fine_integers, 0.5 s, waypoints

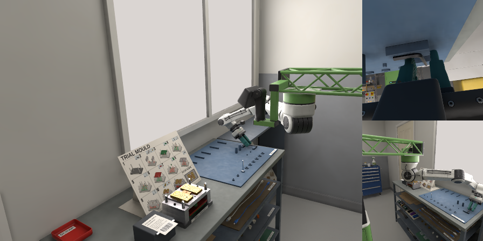R 731 -348 30, -71 0 -70, 0 -100 0, 24. Base. Camera -3 1361 717, 58 -77 -26, -80 -59 -6
73114,-34798,3016,28990,64,-12080,2432,0,0,0

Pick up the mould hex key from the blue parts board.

73202,-34786,3017,28999,63,-12057,113,1,-7,0
